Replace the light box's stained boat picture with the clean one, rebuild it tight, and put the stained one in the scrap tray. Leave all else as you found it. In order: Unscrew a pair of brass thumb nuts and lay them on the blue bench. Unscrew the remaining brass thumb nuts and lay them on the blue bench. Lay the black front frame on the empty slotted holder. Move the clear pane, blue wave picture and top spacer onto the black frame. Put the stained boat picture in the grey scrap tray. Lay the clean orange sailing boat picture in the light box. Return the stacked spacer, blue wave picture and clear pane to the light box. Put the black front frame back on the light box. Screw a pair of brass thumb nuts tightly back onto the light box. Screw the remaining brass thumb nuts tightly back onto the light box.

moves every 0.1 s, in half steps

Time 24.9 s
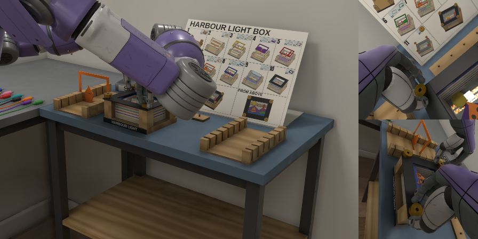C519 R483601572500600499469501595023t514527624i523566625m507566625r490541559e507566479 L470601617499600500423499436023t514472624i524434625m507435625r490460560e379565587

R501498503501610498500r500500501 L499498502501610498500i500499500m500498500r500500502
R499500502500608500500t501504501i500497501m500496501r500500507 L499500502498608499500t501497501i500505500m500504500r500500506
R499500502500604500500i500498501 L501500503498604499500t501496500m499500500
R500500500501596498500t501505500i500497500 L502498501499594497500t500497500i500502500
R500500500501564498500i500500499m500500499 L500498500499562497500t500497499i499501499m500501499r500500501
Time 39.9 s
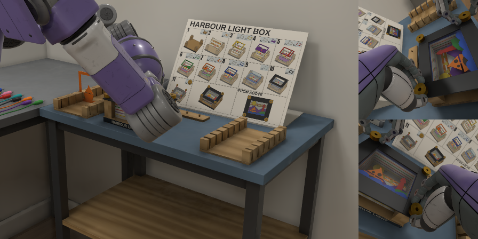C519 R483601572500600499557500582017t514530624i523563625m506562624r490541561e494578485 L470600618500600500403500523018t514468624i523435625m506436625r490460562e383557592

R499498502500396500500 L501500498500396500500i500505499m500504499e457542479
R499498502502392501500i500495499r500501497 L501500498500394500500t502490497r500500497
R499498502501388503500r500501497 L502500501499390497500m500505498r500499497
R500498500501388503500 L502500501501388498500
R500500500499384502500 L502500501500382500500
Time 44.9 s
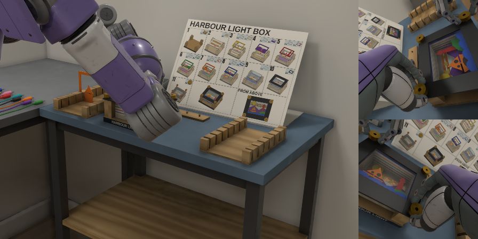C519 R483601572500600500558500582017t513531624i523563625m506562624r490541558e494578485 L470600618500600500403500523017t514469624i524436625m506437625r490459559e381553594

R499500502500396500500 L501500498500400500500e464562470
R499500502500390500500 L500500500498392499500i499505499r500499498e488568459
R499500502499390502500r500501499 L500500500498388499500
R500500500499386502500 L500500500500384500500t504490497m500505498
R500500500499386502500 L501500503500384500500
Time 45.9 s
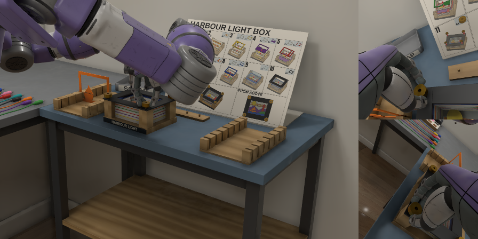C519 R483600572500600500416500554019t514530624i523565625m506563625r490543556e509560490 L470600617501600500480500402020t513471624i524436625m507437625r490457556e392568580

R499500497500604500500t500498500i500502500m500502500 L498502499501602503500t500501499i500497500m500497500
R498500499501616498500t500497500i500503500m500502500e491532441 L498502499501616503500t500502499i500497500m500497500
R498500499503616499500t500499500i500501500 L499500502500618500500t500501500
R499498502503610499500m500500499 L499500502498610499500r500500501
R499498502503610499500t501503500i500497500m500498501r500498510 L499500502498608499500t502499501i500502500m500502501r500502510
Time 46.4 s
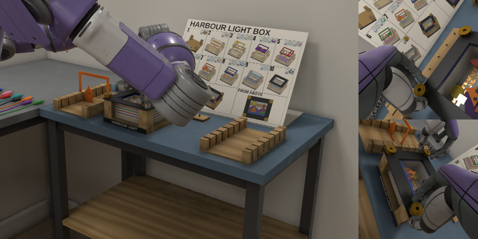C519 R483601572500600499498501600024t514527624i523567625m506565624r490543556e506568478 L470601617499600500408499462025t513472623i524433625m507433625r490458556e377563589

R501498503503606499500t501505500i500495500m500497501 L499500502500606500500t502497501i500504500m500504501e517454527
R502498501501604498500i500495500m500497501r500498508 L498500504500604500500i500504500
R500498500501580498500t501503499i500499499m500500499 L501498503499580497500t501498500i500502500m500501500
R499498502501544498500t502507498i500499499m500499499r500500499 L501498498498544499500t501497499m500502499
R499500502500490500500t504512496i499497498m500498498r500500497 L499500497500490500500t501493498i499503499m500504498r500500498
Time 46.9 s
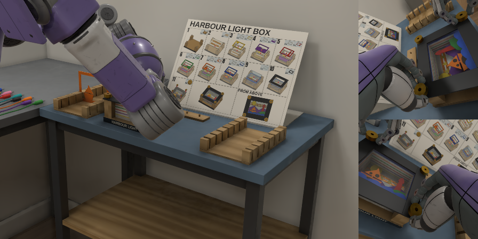C519 R483600572500600500567500574019t513529624i524563625m506563625r490540566e493578487 L470600617500600500407500536020t515470624i524435626m506436626r490460566e385554593

R499500502500436500500t503511497 L500500500500436500500t501490497i499505499m500505498r500500497e458534489
R500498500500406500500t503511497i499496499m500497499r500500497 L500500500498406499500
R500498500500394500500t501510498r500500497 L500498500498396499500t501490498i499505499m499506498r500500497
R499498502500390500500i500494499 L500498500498392499500r500500497
R499498502502390501500t500509498r500501497 L500500500501390498500i499506498
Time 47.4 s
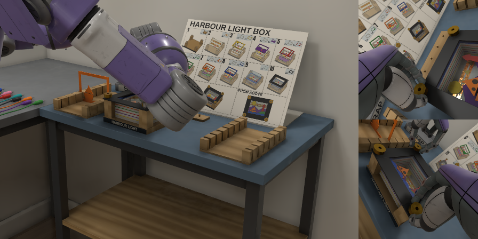C519 R483601572501600499496501600017t514531624i523564625m506562624r490540561e506568479 L470600617499600499408499460017t514469624i524436626m506437625r490460562e376562589

R500500500501386503500r500501497 L500500500501384498500t502490497r500500497
R500500500499386502500 L502500501500384500500
R500500500499388502500t500508498i499495499r500500498 L501500503500386500500t502492498i499505499m500504499
R500498500501416503500t500503499i500498499m500499499r500500501 L499498502500416500500t500496499i500502499m500501499r500500501
R498498499502460501500t500499500i500500499m500501500 L500498500502460501500t500499500i500499500m500499500
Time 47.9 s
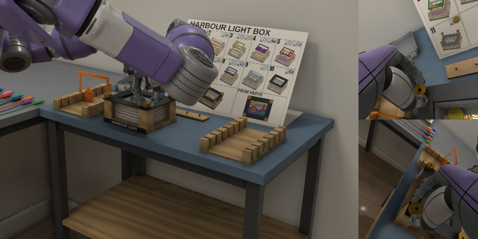C519 R483600572500600500416500555017t514531624i524564625m507562624r490541558e510559489 L470600617501600500480500402017t514470624i524437625m506438625r490460559e391569580

R498500499501522498500i500501500 L500500500501522503500t500501500i500498500m500498500
R498500499498578499500t500498500i500502500m500502500 L500500500501580503500t500501500i500497501m500497501
R499500497500610500500t500498500i500503500m500502500e494534434 L498500499500610500500t500502499i500497500m500497500
R498500499503616499500t500499500i500501500e475548448 L498500499500616500500t500500499i500498500m500498500
R500500500503616499500t500499500 L499500502500618500500t500501500m500498500
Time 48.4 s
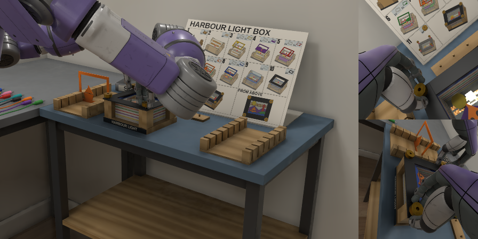C519 R483601572501600499465501594023t513528624i524567625m507565625r490541559e508565479 L470601617499600500426500432023t514472624i524433625m506435625r490460560e380566586

R501498503502612501500 L499498502500612500500r500500503
R499500502500606500500t502504500i500497500m500497500r500499507 L500502500498606499500t501497500i500504500m501504500r500500506e499456531
R500498500501606498500i500496500m500497501 L499500502498606499500t501495500
R500498500501598498500i500496500m500497501 L501498503499598497500i500505500
R499498502501570498500t501502500i499500500m500501500 L503498499499570497500t501498499i500501499m500501499
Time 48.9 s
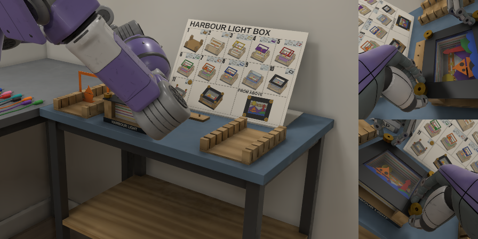C519 R483600572499600500556500583019t514529624i524564625m507563625r490540566e495577485 L470600618500600501402499522019t515470624i524435626m507436626r490460566e382556592

R499500502t502507498i499499499m500500499r500500499 L501498498t501495498i499503498m499502498r500499498
R500500500499474497500t502511497i499497499m499498498r500500497 L499500497500474500500t501491497i499503498m499502498r500500497
R500500500498424499500t503512497 L500500500499424502500t500493498i499502499m500502499e453536486
R502500501498398499500t502511497i500496499m500496499r500500497 L500498500498398499500t500494499i500503500r500500497
R502500501500392500500i500495498r500500497 L500498500499394497500t501494499m500503500r500500497
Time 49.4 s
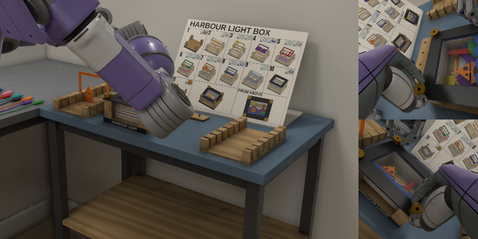C519 R483601572501600499529501596017t515531624i523564625m506562624r490540563e500574481 L470600617499600500400499492018t514469623i524435625m506436625r490460563e378560591

R501500503502390501500t500510497 L500500500501392498500t502492498i499505499m500504499
R500500500501388503500r500501497 L502500501500390500500t502491498r500500497
R500498500499384502500i499495499r500501497 L502500501500384500500t502490498i499506499m500505499
R502498501499384502500 L502500501500382500500r500499497
R500498500501394503500t500507498i499496499m500498499 L500498500500394500500t502493498i500503499m500503499r500500499
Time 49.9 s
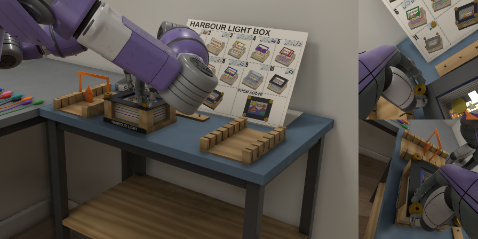C519 R483600572501600499434501575017t514531624i524564625m506562625r490541558e510561484 L470600617500600499455499411017t514469624i524437625m506438625r490459558e385568583

R500498500501430503500t500502500i500499500m500499500r500500501 L500500500502428501500t501497499i500500499m500500499r500500501
R500498500502478501500t500499500i500500499m500501500 L500500500502476501500t500499500
R498500499501544498500t500499500i500501500m500501500 L500498500502544501500t500499500i500499500m500499500
R498502499499594497500t500498500i500502500m500502500 L499500502501594503500t501500499i500498500m500499500
R498500499500616500500t500498500i500503500m500502500 L498500499502616501500t500501499i500498500m500498500e419478541
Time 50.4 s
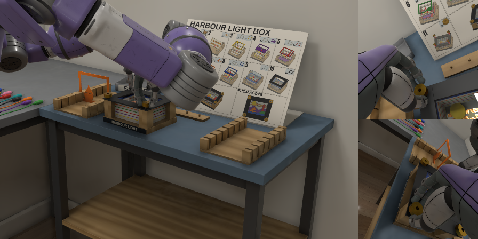C519 R483601572501600499436501577021t514529624i524566625m507565625r490541559e510561483 L470600617500600500452500412020t514471624i524435625m506437625r490459559e385569582

R500498500502616501500t500499500i500501500e481536458 L500500500500616500500i499498500m500497500
R499498502502614501500i500499500 L500500500500614500500
R499500502503608499500t501501500i500501500r500499507 L500500500500608500500t501501501i500499501m500500501r500501505
R501498503501606498500t501504500i500497500m500496500 L499498502499608497500t501497501i501503501m500504501r500500507
R499498502501608498500 L500498504498608499500m500499501r500500506
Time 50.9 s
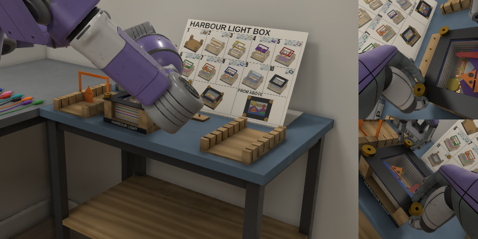C519 R483601572500600499531501595022t514529624i524567625m506565625r490540564e501572481 L470600617499600500400499493023t514472624i524434626m506434626r490460563e378559591

R499498502501592498500t501499500 L501500503498590499500t501496500i500505500
R500500500501556498500t501499500i500497500 L503500499499554497500t501497499i499501499m500502499
R500500500499502497500t502504499i500501500 L501500498501502498500t501493498i499503499m500506498r500500497
R498500499498442499500t502510498i499499500m500498499r500500498 L499500497500444500500t501489496i499504498m500507497e464534487
R500500500500404500500t502514497i499497499m500496498r500500497 L500500500500406500500t500492498i500503499m500503499r500500497e459564467
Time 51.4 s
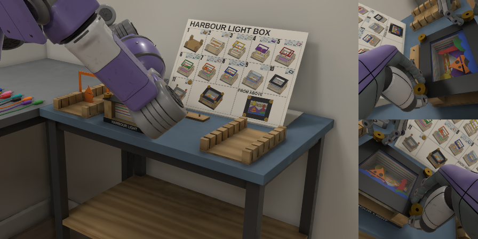C519 R483600572500600499553500585019t515529624i524564625m506562625r490540566e496576485 L470601617500600500402500518018t514469624i524436625m506437625r490460564e382558591

R500500500500392500500 L500498500500392500500t501492498i500504499m500504499r500500497
R500500500500388500500t500511497m500495498r500500497 L500498500500388500500t502491498i499505499m500505499r500500497
R500500500499388502500t499510497r500500497 L502498501501388498500t503490497m499506498
R502498501501390503500t499508498m500496499 L502498501501388498500t502492498m499505498r500500498
R502498501503424504500t500503500i500499500m500498500r500500501 L501498503501422498500t500497499i500501499m500501499r500500501
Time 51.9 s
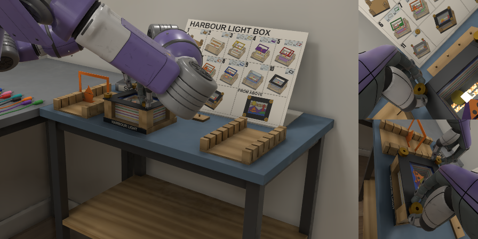C519 R483600572501600499457501590017t515531624i523564625m507562625r490540561e510562480 L470601617500600499432500427017t514469624i524436625m506437625r490460560e382570582

Rt500499500i500501500m500501500r500500502 Lt499500500i501499500m501499500
R497500501500528500500t500499500e485524490 L500498500502528501500t499501500i501498500m501497501
R497500501498582499500t500501500i500499500m500499500e471546478 L500500500501582503500t500499500m500498501
R498500499500610500500t500501500i500499500m500499500 L498500499502608501500t500500499m500498500
R500500500500614500500t500501500i500501500m500501500r500500503 L499500502500612500500t501500500i499500500m500501500r500500503
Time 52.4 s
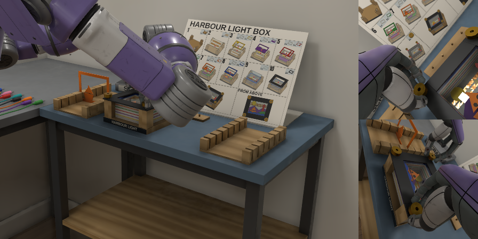C519 R483600572500600499488501599020t515529625i524565625m507563625r490540563e506568478 L470601617499600500412499453021t514470624i525434625m507435626r490460561e379567585

R501500503501614498500i500499500m499500500 L499500502500614500500t501500500r500500505
R501498503501612498500t500506499i500498500m500497500 L501498503498610499500t502495499i499502499m500503499r500500503
R500498500503596499500t501510497i500496499m500495498r500500498 L501498503499594497500t502490498i499504499m499505498r500499499
R500498500503560499500t501513497i499495499m500494498 L502498501499558497500t501489497i499505499m499506498r500500497
R500498500501524498500r500500497 L501498498501524498500i499505499r500500497
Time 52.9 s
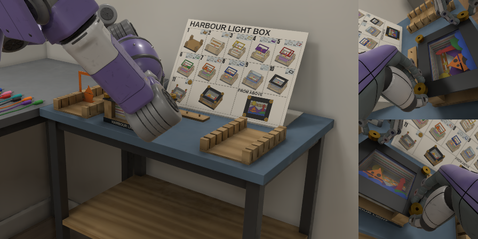C519 R483601572499600500566500575017t514530624i524563625m507562625r490540564e492579487 L470600618500600500406500535018t516468624i523435625m506437625r490459563e386557591

Rt503513497r500500497 Lm500504499r500500497
Li500505499r500500497
R501498503500502500500r500500497 Lr500500497
Rr500501497 Lt499491497r500499497
hold
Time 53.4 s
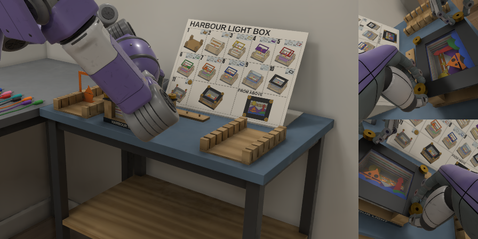C519 R483600572500600500569500572017t514530625i523563625m506562625r490541559e491579488 L470600617501600500407501538017t515469624i524436625m506437625r490459559e387557591

R501498503501480498500t501507498i500498499m500497499r500500499 L500500500499478502500
R501500503500434500500t500501500i500499500m500499500r500499502 L501500498499436502500r500499498e466546479
R502500501500398500500t500499500i500501500m500501500 L500500500500400500500e460570461
R500498500502386501500t500499500i500502500m500502500 L500500500501386498500
R501500498501384503500t500498500i500503500m500503500 L500498500501384498500
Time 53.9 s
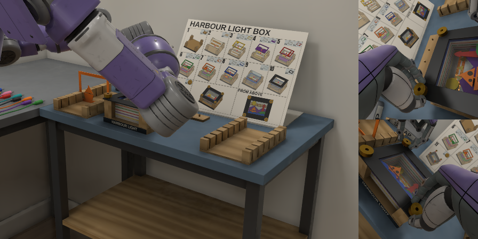C519 R483601572501600499514501599020t514528625i523564625m506562625r490540560e502572480 L470601617499600500403499477017t511468623i524437625m506437625r490458556e380567585

R501500498501382503500t500498500i500503500m500503500 L500498500500382500500t505491498i499503499r499499499
R502498501502394501500t500497500i500503500m500503500 L502498501500394500500t505494499i499502499m500503498r500499500
R502496501502430501500i500501500m500503500r500500501 L503498499501428498500t502498500i499502500m500499500r500500501
R502498501501480503500i500501500m500503500r500500503 L503500499503478499500t500501500i501500500m500498501r501501501
R500500500499542502500t501498499i500502500m500503500r500500504 L501500498502540501500t501501500i500498500m500497501r500501500
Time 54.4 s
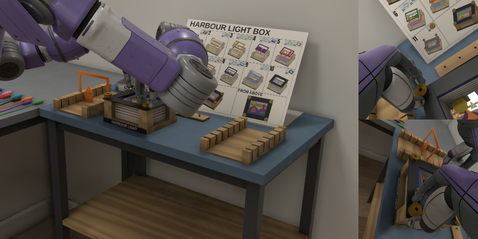C519 R483600572500600500446500584027t514525625i523567625m506567625r490540562e509563482 L470600618501600500442501418017t509469623i524436625m506437625r490457557e386574577

R501502498500590500500t501501499i501500500m500501500r500500504 L501502498501590503500t501500500i500499500m500499501
R498500499501610498500t501501500i500499500m500499500e465546486 L497500501501610503500t501500500i500499500m500499500
R499500502500616500500t500502500m500498500r500500502 L498500504500618500500t505501501i500501500m500503499r500502510
R501498503503616499500t500504500i500496500m500495500 L500500504498616499500t505499501i499500500m500502499
R502498501501614498500t500505500i500496500m500495500 L501500503500614500500t505495500i499502500m500504499r500501507
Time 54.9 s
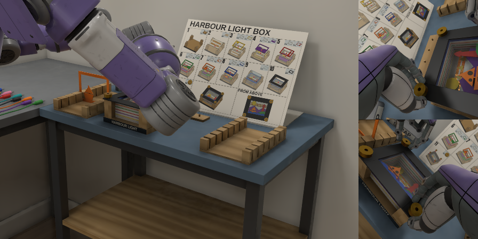C519 R483601572500600499535501594025t515527624i523567625m506566625r490540566e499574481 L470601618499600500400499499020t513471624i524435625m506437625r490460564e381564587

R500498500501584498500i500496500m500495500 L500498500501582498500t502490498i499504499m500505498r500499498
R498500499501542498500t501500500i500501500m500499500 L500498500499540497500t501489497i500505499m500505498r500500497
R498500499501516498500t501504498i500499499m500499499r500500499 L500498500500514500500t500491498i500505499r500500497
R500500500t501509498i499497499m500498499r500500497 Lt500493498m500504499r500500497
Rt500506499i500498500m500499499
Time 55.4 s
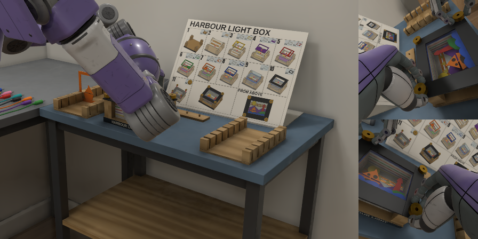C519 R483600572500600500570500572019t515529624i524564625m506562625r490540565e491579488 L470600618500600500407500537017t515469624i524436625m506438625r490459561e388558589

Ri500498500m500499499r500500497 Lt499493498i499504499r500500497
Rt501506498i500497499m500498499r500500497 Lr500499497
Rt501507498
Rt502508498i499496499m500497500r500500497
Rr500501497 L499498497r500499499
